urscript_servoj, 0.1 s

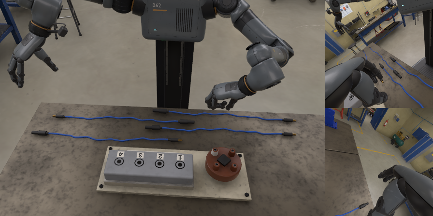R joints 73 99 -56 99 -107 86 -116, 553 -408 327, 0 -1 -100, 71 -71 0, 96, tips 17 -13 122, 29 106 123, 6 107 125, -18 107 121. L joints 36 54 -14 105 105 -101 -46, 499 206 202, -13 -1 -99, 12 99 -2, 34, tips 17 -21 124, 26 -72 125, 6 -71 125, -13 -40 66. Torso joints 642. Base. Camera 1186 76 856, -70 -8 -71, -11 99 0
servoj([1.2763, 1.7195, -0.9826, 1.7303, -1.8651, 1.4961, -2.0280]) # right
rq_move(0) # right
set_thumb([0.017, -0.013, 0.122]) # right
set_index([0.029, 0.106, 0.123]) # right
set_middle([0.006, 0.107, 0.125]) # right
set_ring([-0.018, 0.107, 0.121]) # right
servoj([0.6261, 0.9367, -0.2462, 1.8325, 1.8291, -1.7598, -0.8101]) # left
rq_move(165) # left
set_thumb([0.017, -0.021, 0.124]) # left
set_index([0.026, -0.072, 0.125]) # left
set_middle([0.006, -0.071, 0.125]) # left
set_ring([-0.013, -0.040, 0.066]) # left
set_torso([0.642])
set_base([0.000, 0.000, 0.0000])

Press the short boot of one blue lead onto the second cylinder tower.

servoj([1.2767, 1.7184, -0.9827, 1.7294, -1.8650, 1.4968, -2.0281]) # right
servoj([0.7650, 0.8906, -0.4077, 1.7155, 1.8651, -1.7833, -0.9341]) # left
rq_move(166) # left
set_index([0.025, -0.071, 0.125]) # left
set_middle([0.006, -0.072, 0.125]) # left
set_ring([-0.013, -0.040, 0.067]) # left
set_base([0.000, 0.000, -0.0007])
